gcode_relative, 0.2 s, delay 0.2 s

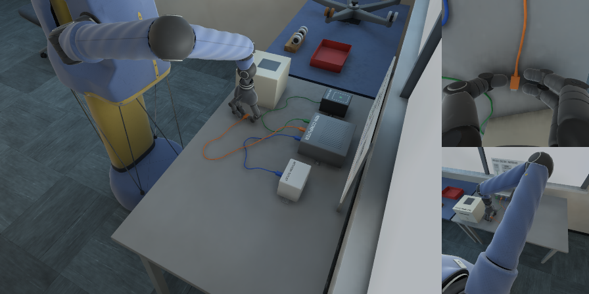R 618 142 6, -1 5 -100, -99 14 2, 27, tips 0 -25 159, 15 24 160, -15 24 160. Base. Camera 1153 -809 976, -39 55 -73, 82 57 -1

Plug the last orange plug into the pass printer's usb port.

G91 G1 X-0.2 Y-0.6 Z-1.1
